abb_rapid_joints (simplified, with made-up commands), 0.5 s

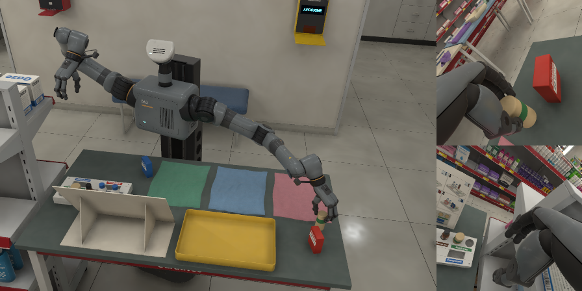R joints 114 117 -65 118 -73 95 -145, 372 -277 444, 1 -1 -100, 100 -8 1, 58, tips 17 10 124, 27 84 124, 6 84 124, -13 40 67. L joints -28 62 43 81 45 -66 34, 273 837 99, 1 2 -100, -41 -91 -2, 33, tips 17 -20 123, 26 -69 124, 6 -70 124, -13 -41 61. Torso joints 591. Base. Camera 1549 848 1200, -78 -29 -55, -38 92 4
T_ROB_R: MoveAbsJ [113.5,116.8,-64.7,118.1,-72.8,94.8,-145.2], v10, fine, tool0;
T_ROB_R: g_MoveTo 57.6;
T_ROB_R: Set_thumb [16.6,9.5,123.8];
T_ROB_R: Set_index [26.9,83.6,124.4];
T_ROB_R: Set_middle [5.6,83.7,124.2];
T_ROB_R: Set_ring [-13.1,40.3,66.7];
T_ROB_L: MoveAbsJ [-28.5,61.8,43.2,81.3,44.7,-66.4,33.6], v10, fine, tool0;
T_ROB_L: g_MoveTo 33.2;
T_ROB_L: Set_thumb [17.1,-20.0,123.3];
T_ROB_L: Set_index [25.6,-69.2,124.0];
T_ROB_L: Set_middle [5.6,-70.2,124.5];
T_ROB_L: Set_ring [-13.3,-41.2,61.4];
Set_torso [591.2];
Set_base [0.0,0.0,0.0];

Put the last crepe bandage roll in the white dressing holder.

T_ROB_R: MoveAbsJ [113.5,116.8,-64.7,118.2,-72.8,94.7,-145.2], v10, fine, tool0;
T_ROB_R: g_MoveTo 57.9;
T_ROB_R: Set_thumb [16.7,9.6,123.8];
T_ROB_R: Set_index [26.6,83.8,124.4];
T_ROB_R: Set_middle [5.6,83.8,124.2];
T_ROB_R: Set_ring [-13.1,40.3,66.8];
T_ROB_L: MoveAbsJ [-31.2,65.7,52.0,90.5,49.7,-78.0,33.0], v200, fine, tool0;
T_ROB_L: g_MoveTo 18.2;
T_ROB_L: Set_thumb [17.2,-22.6,122.9];
T_ROB_L: Set_index [25.6,-68.9,124.6];
T_ROB_L: Set_middle [5.6,-68.4,123.9];
T_ROB_L: Set_ring [-13.2,-41.2,61.3];
